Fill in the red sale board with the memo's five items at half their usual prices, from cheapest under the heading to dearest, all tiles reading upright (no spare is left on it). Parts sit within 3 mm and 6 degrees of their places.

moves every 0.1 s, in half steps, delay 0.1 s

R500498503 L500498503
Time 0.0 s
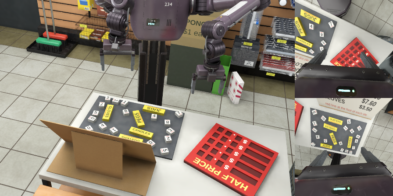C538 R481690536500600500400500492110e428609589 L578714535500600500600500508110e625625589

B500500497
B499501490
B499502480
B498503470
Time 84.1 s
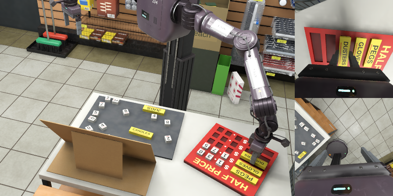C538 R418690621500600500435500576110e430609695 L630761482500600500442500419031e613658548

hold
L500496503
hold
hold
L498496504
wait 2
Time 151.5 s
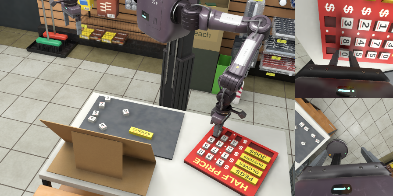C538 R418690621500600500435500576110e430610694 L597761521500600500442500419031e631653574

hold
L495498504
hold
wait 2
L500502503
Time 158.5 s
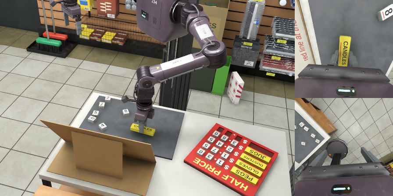C538 R418690621500600500435500576110e430609695 L511757518500600500529500596031e579661530

L599492489500440500500
L616496488500430500500
L624498487500428500500
L621500487500428500500
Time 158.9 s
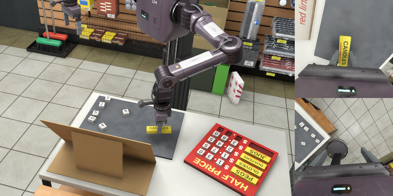C538 R418690621500600500435500576110e430609695 L532755516500600500485500599031e598659537

L619500488500426500500
L622498489500426500500
L622498489500426500500e557490557
L621498487500426500500e547494555
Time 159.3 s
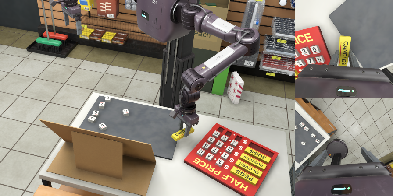C538 R418690621500600500435500576110e430609695 L560755512500600500434500575031e615655550

L619498488500428500500e540496553
L622498489500426500500e531494547
L622498489499426498500e527494543
L621498487499428498500e522498536
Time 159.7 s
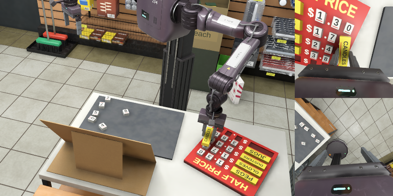C538 R418690621500600500435500576110e430609694 L587756509499600500403499526031e625654563

L620498485500428500500e513506526
L621498487500426500500
L622498489499426498500
L619498488499428498500
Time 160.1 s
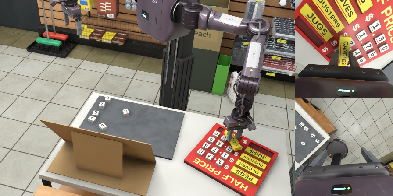C538 R418690621500600500435500576110e430609694 L614756505499600500405499469031e629654570

L605498490500436500500
L586498492500448500500e493512485
L562506494500462497500e492516481
L542514497499474498500
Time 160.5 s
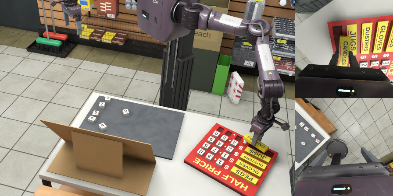C538 R418690621500600500435500576110e430609694 L638756503499600500431499428031e629655569

L523518500499486498500
L510518500500494500500
L504514502
L500508503
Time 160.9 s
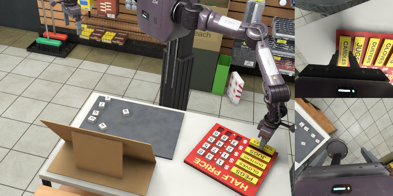C538 R418690621500600500435500576110e430609694 L644760502500600500442500419031e627658566

hold
L500498503
hold
hold
hold
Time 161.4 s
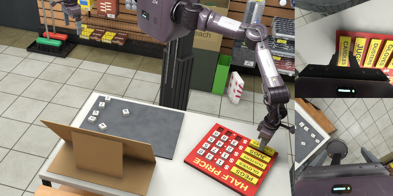C538 R418690621500600500435500576110e430609694 L644761502500600500442500419031e627658566

hold
L498498504
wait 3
L500500503
L500504503
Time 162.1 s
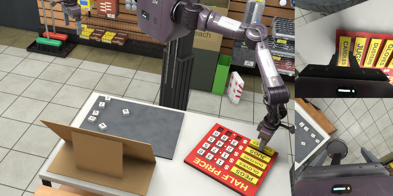C538 R418690621500600500435500576110e430609694 L644761502500600500442500419031e627658566

L501506502
L501508502
L500508503
L500504503
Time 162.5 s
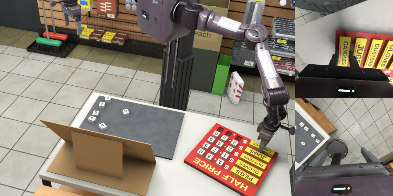C538 R418690621500600500435500576110e430609694 L644764502500600500442500419031e626659565

hold
hold
L501500504500500500510
L501500504500500500506
hold
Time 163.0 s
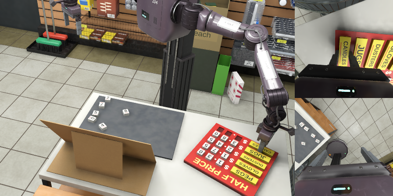C538 R418690621500600500435500576110e430609694 L644764502500600500442500419031e626659565

hold
L498494501
L498482501
L498470504
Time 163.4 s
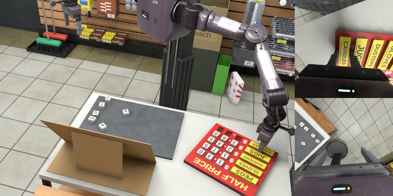C538 R418690621500600500435500576110e430609694 L644764501500600500442500419037e626659565

L491466508500502500500
L476468509500504500500
L452480513500508500500
L427492521500512500497e513506526
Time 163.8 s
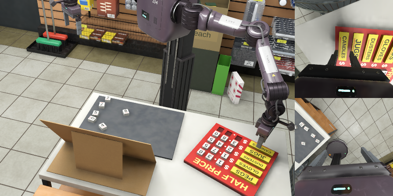C538 R418690621500600500435500576110e430609694 L638757503500600500439500421037e629656570

L402498525500516500500
L385498529500518500500
L377498533498520501500
L377498533500520503500e498504494
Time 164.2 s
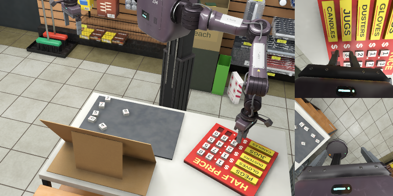C538 R418690621500600500435500576110e430609694 L617757508501600500430500429034e631657574

L379498531501518502500e491512479
L379498531500520500500e487508472
L379500531500520500500e480506460
L377498533501520502500
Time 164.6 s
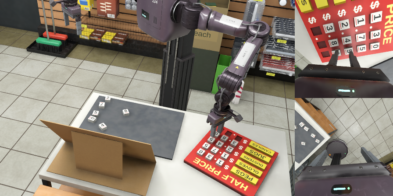C538 R418690621500600500435500576110e430609694 L586757516500600500419500442034e628658568

L377498533501520502500
L377498533500518500500
L377498530500518500500
L379498531501520502500
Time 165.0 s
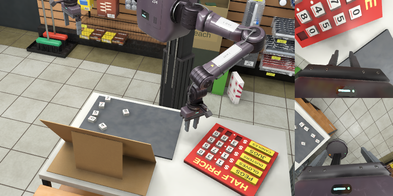C538 R418690621500600500435500576110e430609694 L558757523500600500411500454034e618658553

L377498533498520501500
L379496531498520501500
L379496531501520502500
L379498531500518500500e383494435
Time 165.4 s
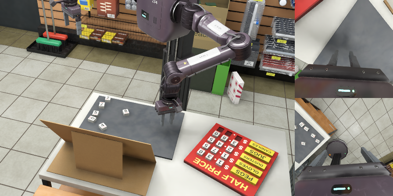C538 R418690621500600500435500576110e430609694 L534757528500600500406500467034e604658541

L377498533500520500500e375492447
L377496533500520500500e370494461
L378498534500520500500e372502475
L379498531500520503500e373500487
